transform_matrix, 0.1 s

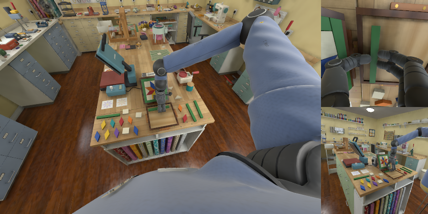R 636 -128 19, 1 2 -100, -100 0 -1, 13, tips 0 -20 159, 15 16 160, -15 16 160. Base. Head -12 52. Camera 130 -22 712, 59 -13 -80, -22 -98 0
matrix: -0.002 -1.000 0.011 0.636 -1.000 0.002 0.018 -0.128 -0.018 -0.010 -1.000 0.019; gripper: 0.013; thumb: 0.000 -0.020 0.159; index: 0.015 0.016 0.160; middle: -0.015 0.016 0.160
base: 0.000 0.000 0.000
head: -0.217 0.916

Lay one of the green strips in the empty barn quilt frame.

matrix: -0.002 -1.000 0.010 0.636 -1.000 0.002 0.018 -0.128 -0.018 -0.010 -1.000 0.019; gripper: 0.020; thumb: 0.000 -0.022 0.159; index: 0.015 0.019 0.160; middle: -0.015 0.019 0.160
